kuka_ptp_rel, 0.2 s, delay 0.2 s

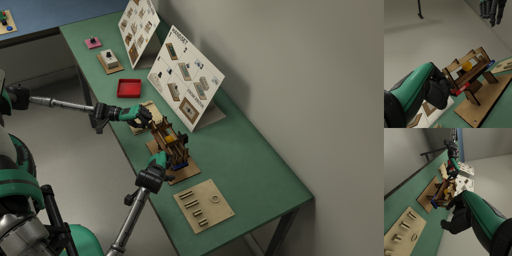R joints 37 64 -29 117 84 -55 -66, 504 -200 207, 63 -1 -78, 2 100 1, 17, tips 15 24 124, 16 69 125, 6 43 74, -10 40 66, -21 39 60. L joints 27 45 -46 93 20 13 29, 571 97 106, 63 -54 -55, -42 36 -83, 0, tips 21 -44 81, 18 -47 124, 6 -43 75, -10 -40 66, -22 -39 60. Torso joints 326. Base. Camera 183 -857 1266, 35 56 -75, 87 -49 4

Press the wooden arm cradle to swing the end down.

R: PTP_REL {A1 -0.09, A2 0.12, A3 0.07, A4 0.08, A5 0.07, A6 0.08, A7 -0.01}
R: GRIP(17.3)
L: PTP_REL {A1 -0.08, A2 0.01, A3 0.07, A4 0.12, A5 0.00, A6 -0.06, A7 -0.06}
